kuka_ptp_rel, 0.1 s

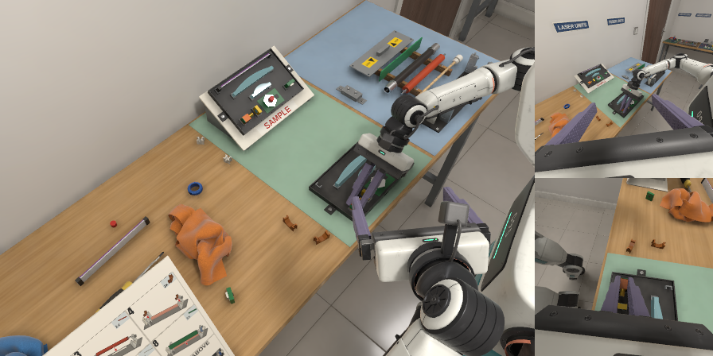R joints 70 60 -84 114 -86 52 -32, 427 -125 35, 10 57 -82, 98 -18 0, 17. L joints 76 53 -17 143 -76 81 43, 307 74 391, 44 -75 -50, -82 -56 13, 128. Torso joints 340. Base. Camera 267 499 963, 34 -49 -80, -84 -54 -2

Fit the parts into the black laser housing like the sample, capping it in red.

R: PTP_REL {A1 -0.08, A2 0.06, A3 0.04, A4 -0.04, A5 0.13, A6 -0.10, A7 -0.20}
R: GRIP(31.9)
